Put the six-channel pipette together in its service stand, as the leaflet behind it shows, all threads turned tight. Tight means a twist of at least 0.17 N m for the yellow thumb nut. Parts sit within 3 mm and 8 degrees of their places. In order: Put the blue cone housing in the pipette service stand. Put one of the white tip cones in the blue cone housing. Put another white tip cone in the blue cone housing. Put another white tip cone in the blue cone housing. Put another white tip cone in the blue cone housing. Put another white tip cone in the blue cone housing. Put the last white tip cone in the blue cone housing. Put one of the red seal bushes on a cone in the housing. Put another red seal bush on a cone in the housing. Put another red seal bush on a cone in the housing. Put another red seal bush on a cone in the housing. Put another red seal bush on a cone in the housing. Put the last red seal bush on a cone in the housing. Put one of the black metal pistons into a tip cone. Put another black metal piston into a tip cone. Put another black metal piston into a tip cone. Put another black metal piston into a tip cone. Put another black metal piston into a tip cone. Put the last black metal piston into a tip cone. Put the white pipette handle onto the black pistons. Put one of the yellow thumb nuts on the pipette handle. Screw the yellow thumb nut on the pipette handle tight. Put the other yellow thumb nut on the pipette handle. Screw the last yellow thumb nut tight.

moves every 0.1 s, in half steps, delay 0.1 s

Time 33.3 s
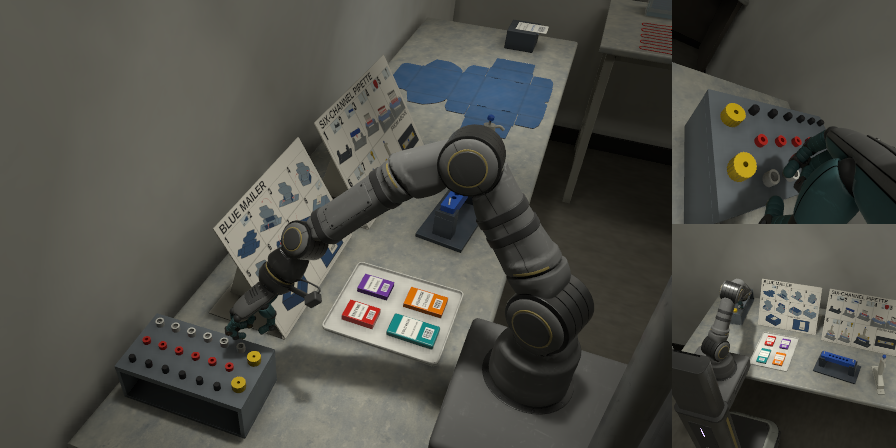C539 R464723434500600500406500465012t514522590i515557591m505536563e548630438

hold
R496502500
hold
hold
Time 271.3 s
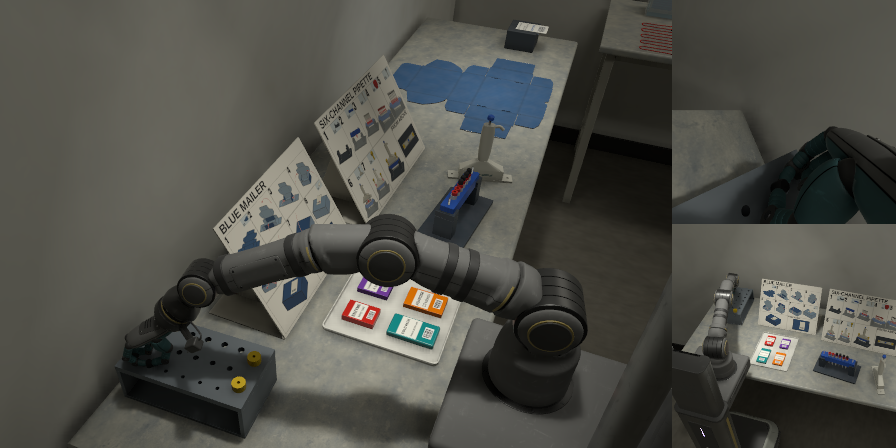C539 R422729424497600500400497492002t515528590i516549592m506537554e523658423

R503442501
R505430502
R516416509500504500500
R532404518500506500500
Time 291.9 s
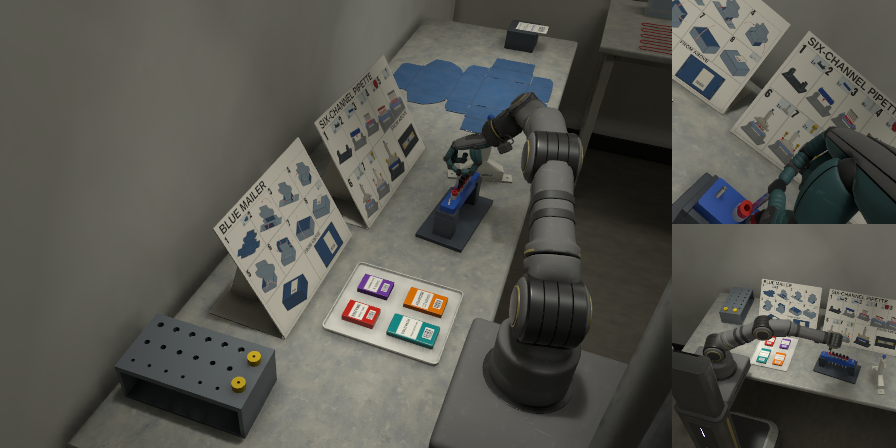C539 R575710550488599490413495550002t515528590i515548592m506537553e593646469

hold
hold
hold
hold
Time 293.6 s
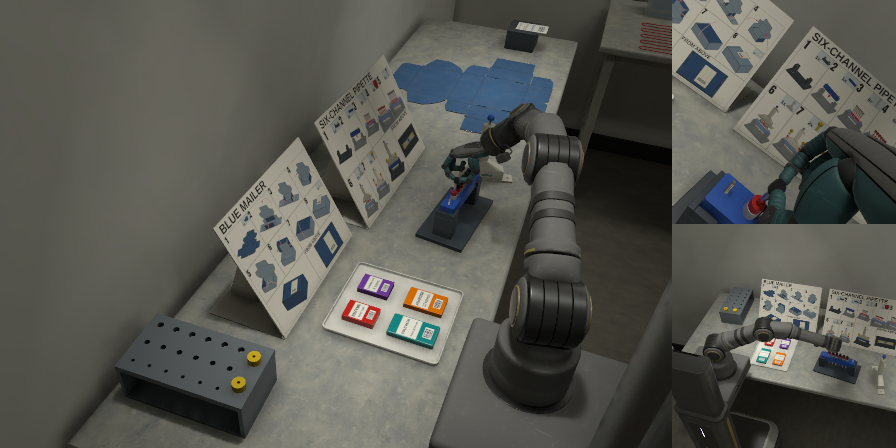C539 R574715549485598490414492550002t515528590i515548592m506537553e594648470

R500514500
R497514499
R497514499
R497514499
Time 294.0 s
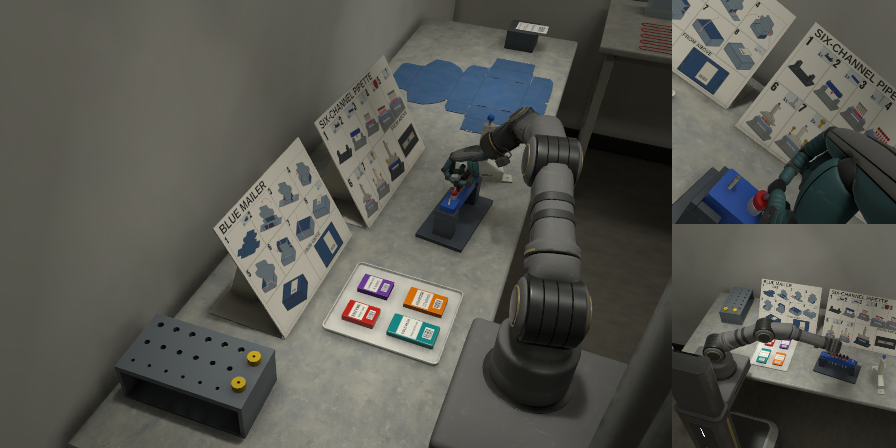C539 R574718549485598490414492550002t515528590i515548592m506537553e594649470

R498516501
R498516501
R500514500
R500514500t500506498i501495498
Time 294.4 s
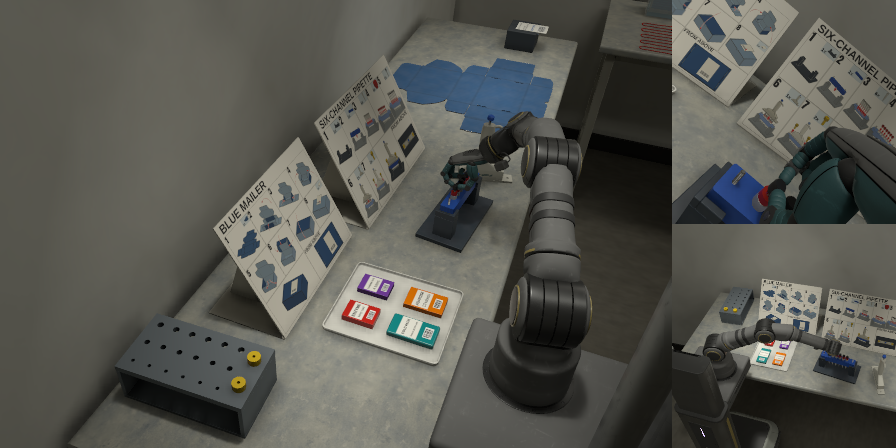C539 R574720550486598490414492550002t515528590i515548592m506537553e594651471

Rt500502499i500498499
Rt500499500i500501500
Rt500498500
Rt500498500i500502500
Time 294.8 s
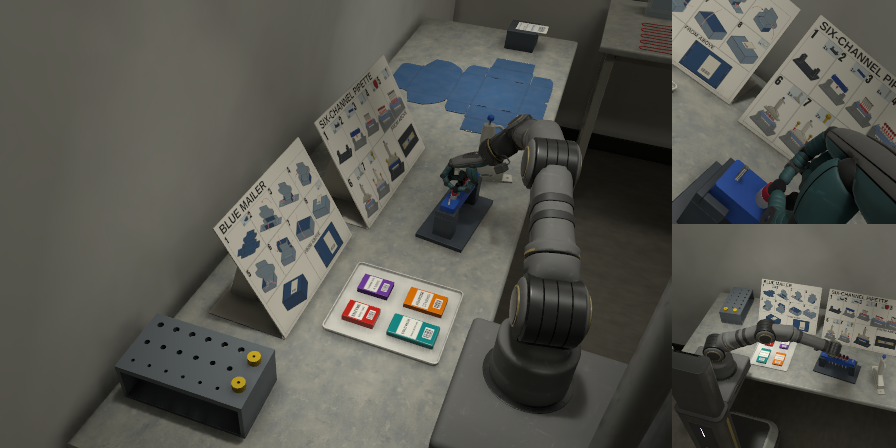C539 R574722550485598490414492550004t515526590i515549592m506537553e594651471

R497500499t500497500i500502500
Rt500496500i499506500m500500501
Rt500497500m500499505
Rt500499500m500498506
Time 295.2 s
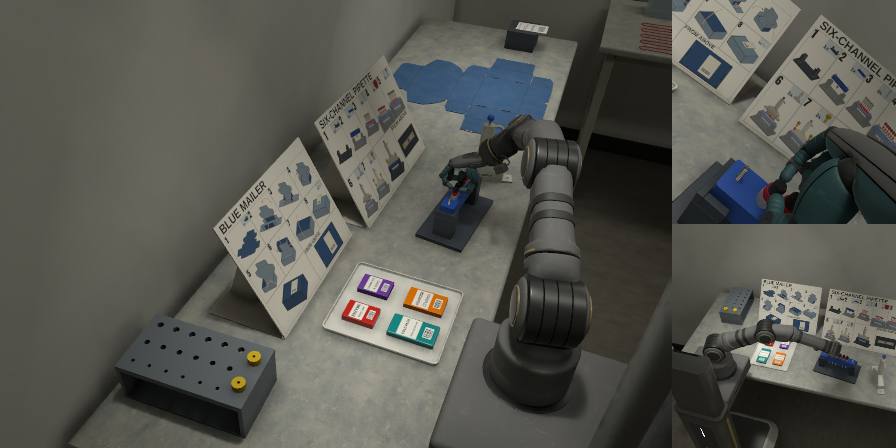C539 R574722549485598490414492550010t514523590i515554592m506537554e594651471

R500488500t500499500i500503499m500499506
R500470500m500500505
R507456497i500501500
R522448490
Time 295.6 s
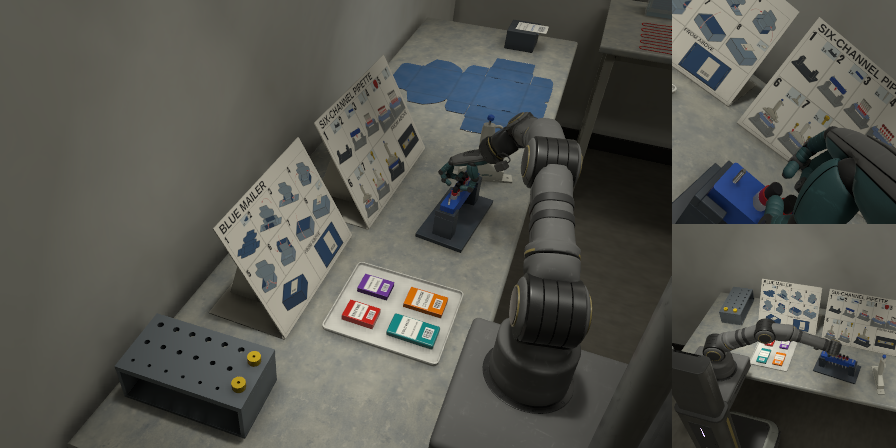C539 R574718549486598490414492550012t514522590i515557591m506536561e594649471

R542456480
R564468471
R564482471
R543490479
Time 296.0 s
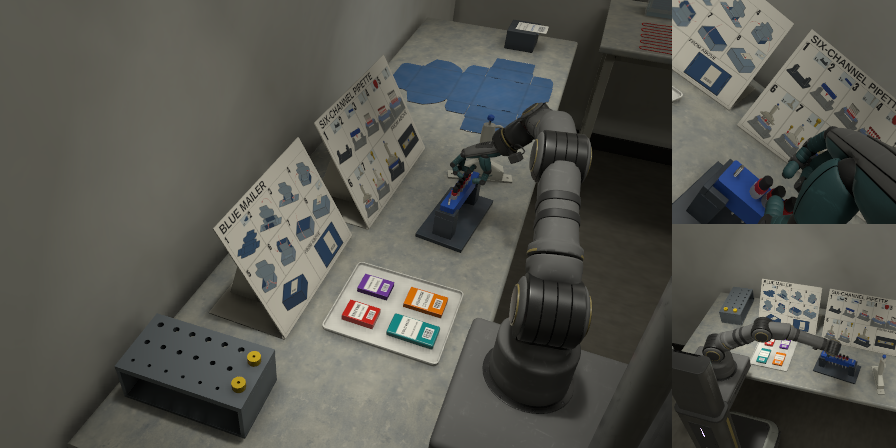C539 R583712546486598490414492550012t514522590i514556592m506536562e598645467

hold
hold
hold
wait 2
B498493500
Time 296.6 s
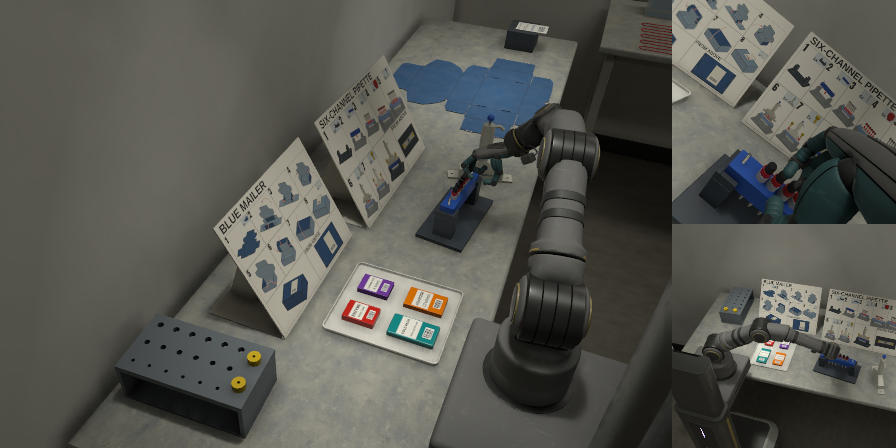C539 R586712544485598490414492550012t514522590i514556592m506536562e599644467

B495482500
B492469501
R504502505 B489458501
B487449501
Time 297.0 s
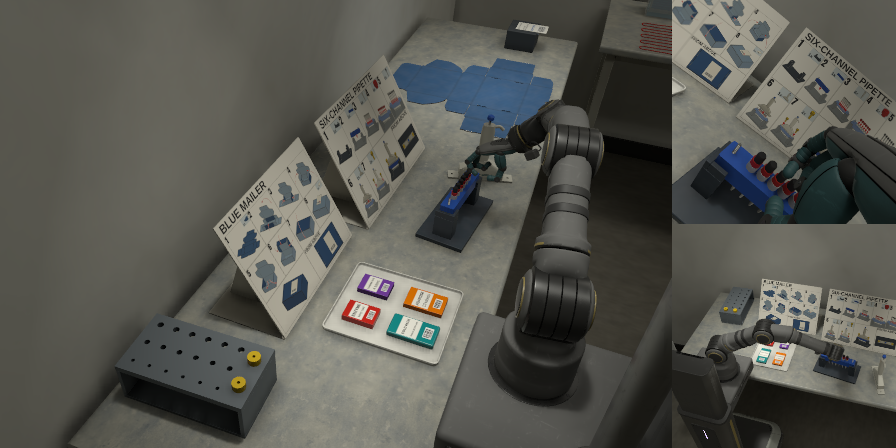C539 R590712550486598490414492550012t514522590i514556592m506536562e603644472

B485443500
B484439500
B484439501
B485441501
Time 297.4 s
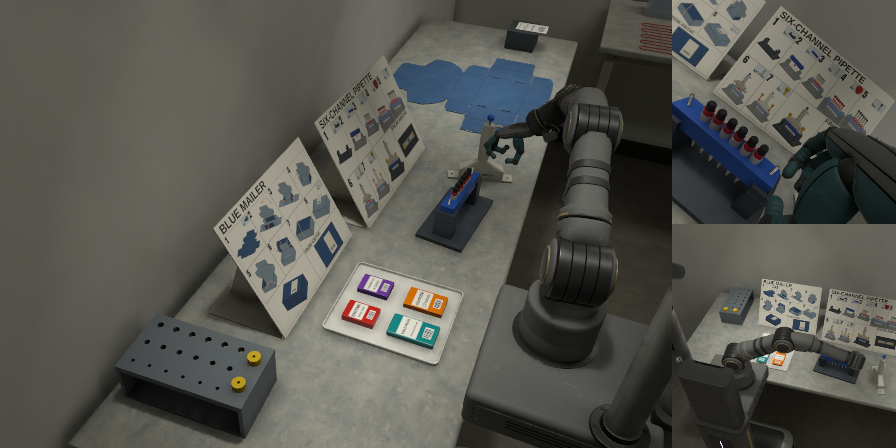C539 R607712573486598490413492550012t514522590i514556592m506536562e622644497

B486447501
B488455501
B491466501
R495498498500500500500 B494477500
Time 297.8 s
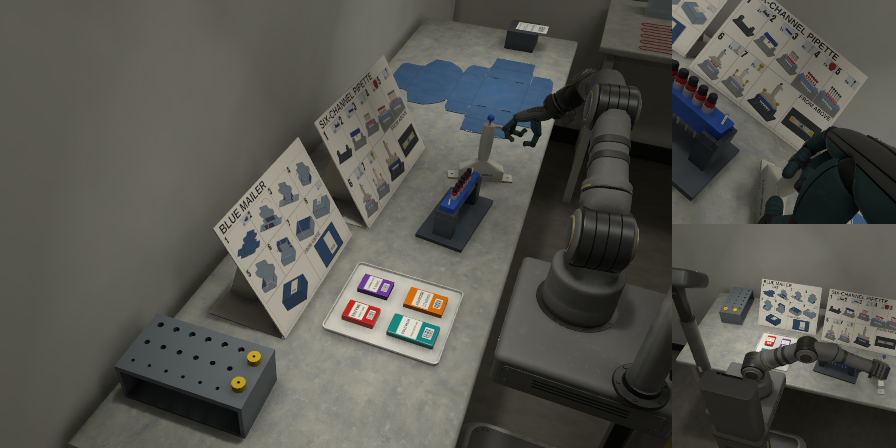C539 R621712591485598489413492549012t514522590i514556592m506536562e635644514

R495498498
hold
hold
hold
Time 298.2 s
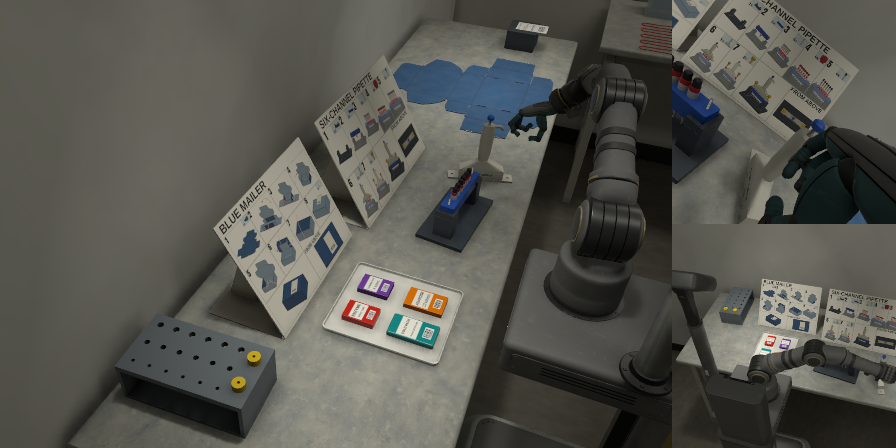C539 R623712593485598490413492549012t514522590i514556592m506536562e636644516

hold
hold
hold
Rt500500501i500501501m500501501
Rt500496506i500507508m499501509
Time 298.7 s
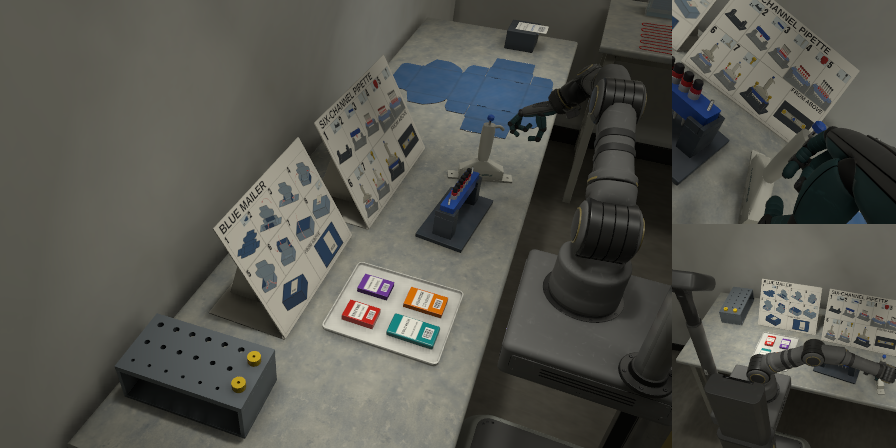C539 R623712593485598489413492549012t514522590i514556592m506536562e636644516

Rt500484513i501519513m498507525
Rt500474513i504527511m499529539
Rt500473506i504522504m500546532
Rt498482500i505511500m500544517
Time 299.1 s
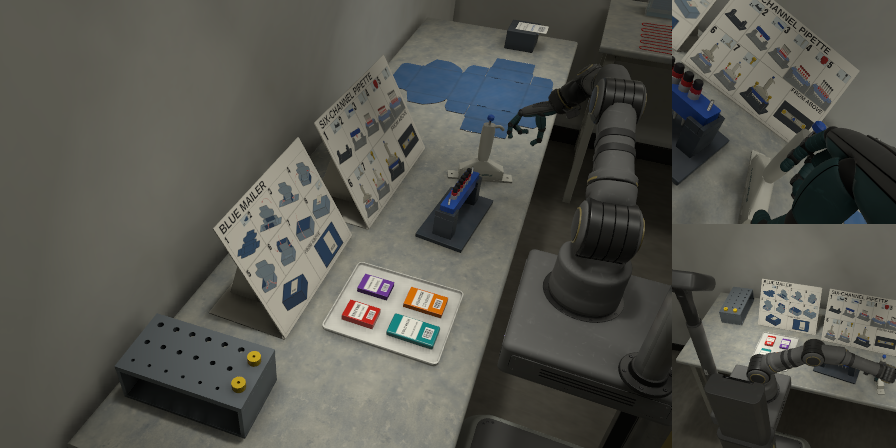C539 R623712594485598489413492549052t515502605i516581606m503551596e636644516

Ri503505499m502528504
Rm501513500
hold
hold
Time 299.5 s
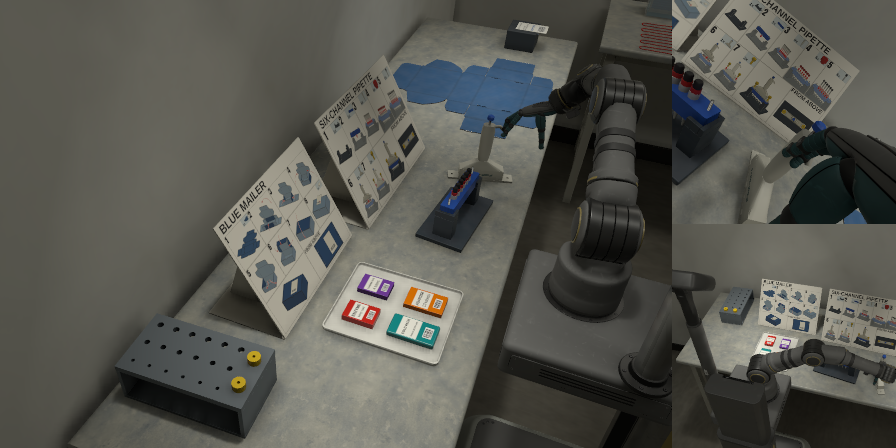C539 R623712594485598489413492549081t513490603i520589604m505589606e636644516

R491486505500516500500t500509501i500495501m500495500
R483472511497530499500t500515501i500490501m500489500
R476462515497542499500t500515501i500487501m500488500
R474460516497548499500t500512500i500489500m500488500
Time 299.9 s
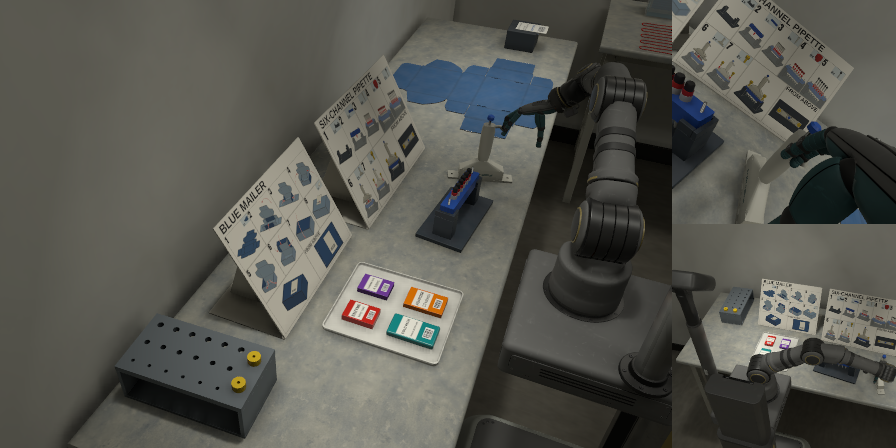C539 R621710595485598490418493557069t513500605i520581606m505582605e634641514

R475462518497550499500t500511500i500490500m500488500
R475464518497550499500t500506500i500490500m500489500
R472468517497548499500t500504500i500497500m500495500
R474470516497548499500t500502500i500496500m500496500
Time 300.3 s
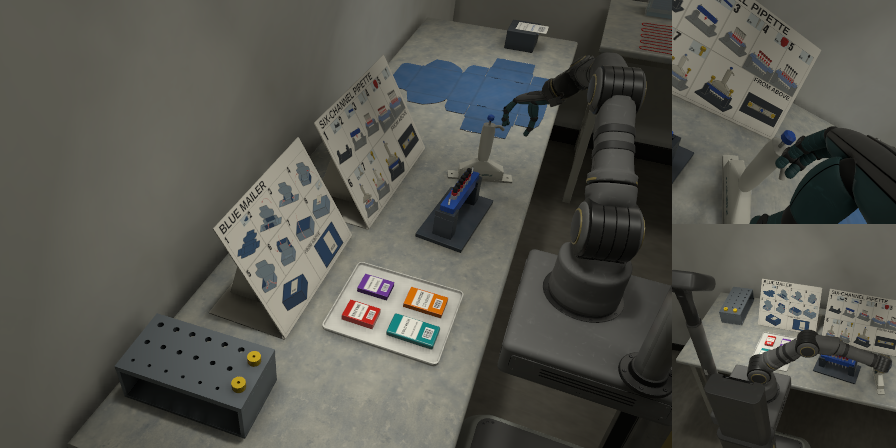C539 R617704598483598493437495578044t513511605i520568606m505568605e629634509

R472472517497550499500t500504500i500499500
R475472518496550500500t500501500i500498500
R473474519496550500500
R475478518497548499500
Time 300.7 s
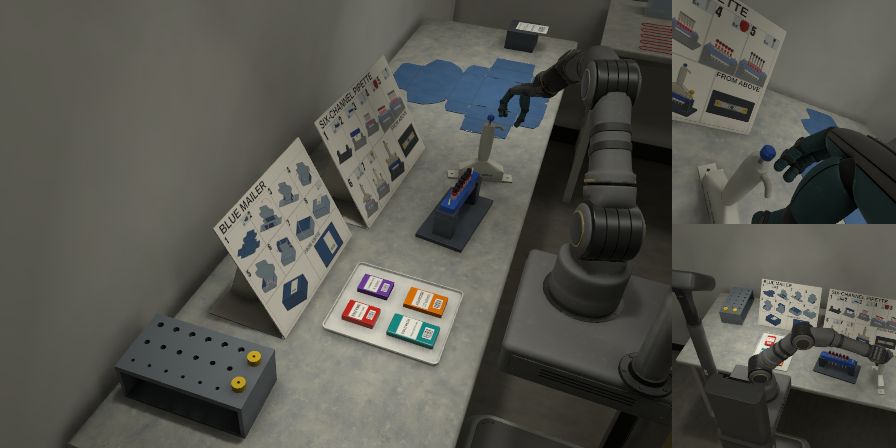C539 R613699600482598496461497592040t513514605i520566606m505566605e623630506

R473482519498548501500
R473484519498548501500
R473484519498550501500
R472488517496550501500
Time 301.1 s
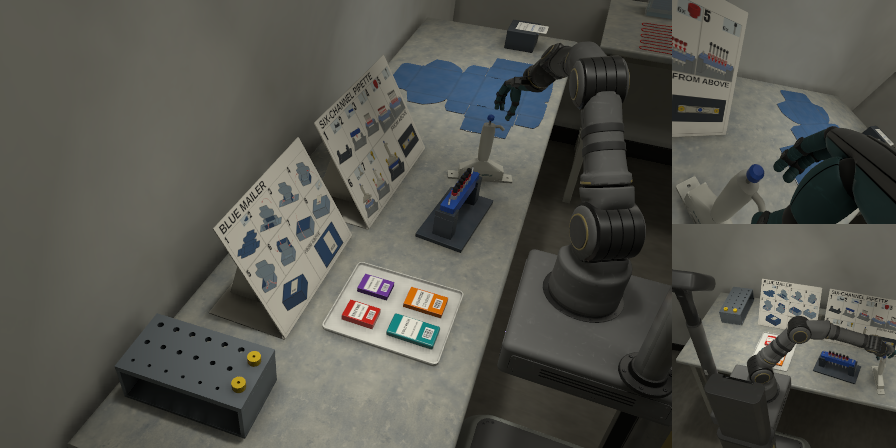C539 R609696603481598499487498599040t513513605i520566606m505565605e616628503

R471494519498550501500
R473502519498546501500
R480504514500534500500
hold
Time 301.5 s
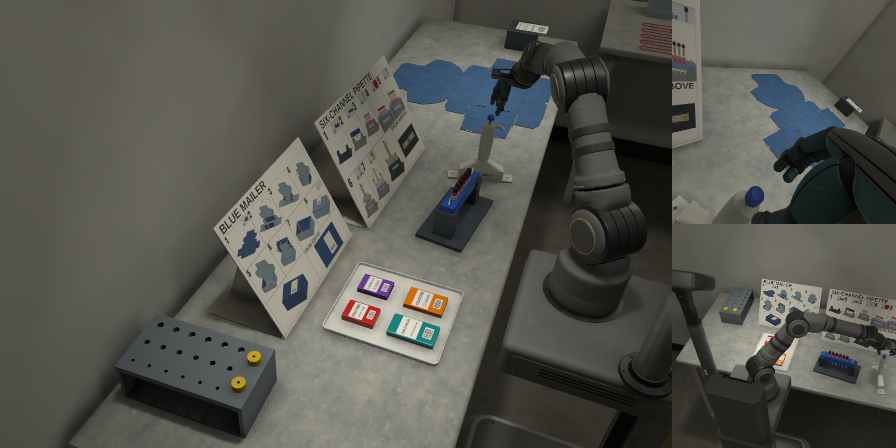C539 R605696606481598503514500599040t513513605i520566606m505565605e607630503

R494500502
hold
hold
hold
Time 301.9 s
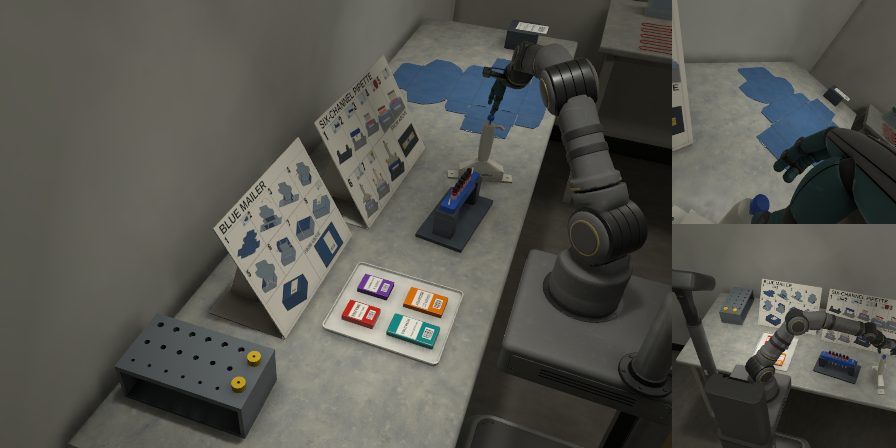C539 R604696607481598504519500598040t513513605i520566606m505565605e606630503

R500512500500490500500t500502500i500498500m500499500
R499526498500482500500t500508499i500495499m500496499
R499548498t500503500i500498500m500498500
R499566498498490501500t500499500
